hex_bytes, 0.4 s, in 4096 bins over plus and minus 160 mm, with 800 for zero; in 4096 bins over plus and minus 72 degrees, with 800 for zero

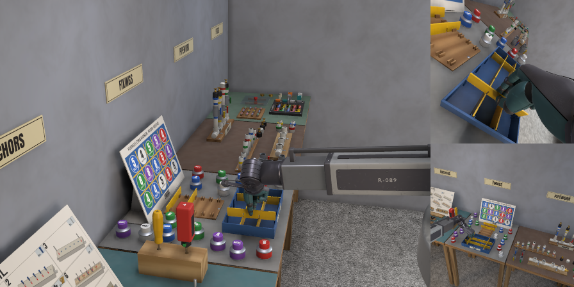R 115 777 1357, 0 100 3, 22 -3 97, 0, tips 14 41 121, 24 54 121, 6 54 122, -8 28 64, -17 31 56. Base. Camera 1639, 0 36 93, 100 1 0

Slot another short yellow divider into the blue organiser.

7FC80883F800800800FFF800800800800800800800800800800800800800800800800800800
